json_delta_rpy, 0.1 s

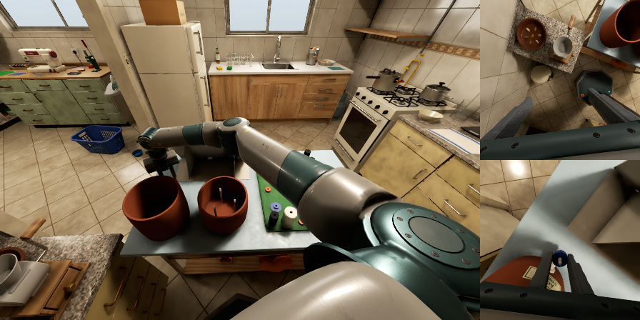R 727 -6 74, 0 0 -100, 1 -100 0, 33. L 366 483 501, 0 0 -100, 0 -100 0, 128. Base. Head -31 43. Camera 126 -40 692, 63 -38 -68, -51 -86 0

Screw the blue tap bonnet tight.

{"right": {"grip": 0.00}}
